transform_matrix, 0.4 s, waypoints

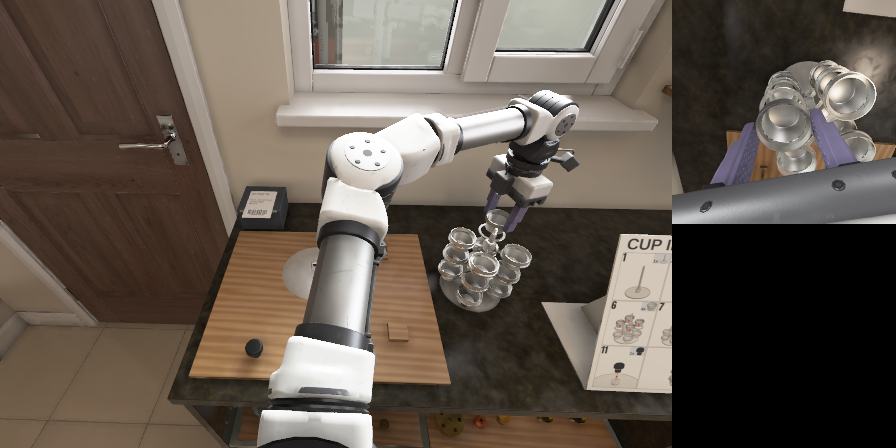R 651 -489 188, 1 0 -100, -100 -3 -1, 53. Base. Head -15 43. Camera 250 -21 640, 71 -19 -68, -26 -97 0
matrix: 0.028 -1.000 0.009 0.651 -1.000 -0.028 -0.002 -0.489 0.003 -0.009 -1.000 0.188; gripper: 0.053
base: 0.000 0.000 0.000
head: -0.263 0.749

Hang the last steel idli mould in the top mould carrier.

matrix: 0.027 -1.000 0.009 0.652 -1.000 -0.027 -0.003 -0.490 0.003 -0.009 -1.000 0.162; gripper: 0.044
